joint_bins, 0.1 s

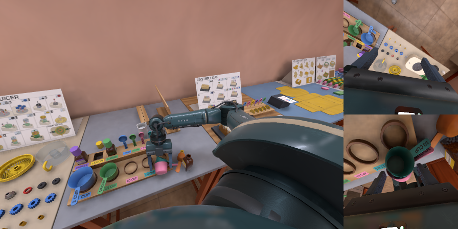R joints 56 52 -76 106 -87 85 82, 338 -190 56, -37 23 -90, -53 -85 0, 78. L joints 127 60 -101 96 -69 110 -142, 420 332 401, -1 0 -100, 0 100 0, 110. Torso joints 487. Base. Head -40 38. Camera 96 -55 568, 61 -50 -61, -64 -77 0

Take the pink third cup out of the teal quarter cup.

127 127 127 128 127 126 128 182 128 128 128 128 128 128 128 255 128 128 128 128 128 128
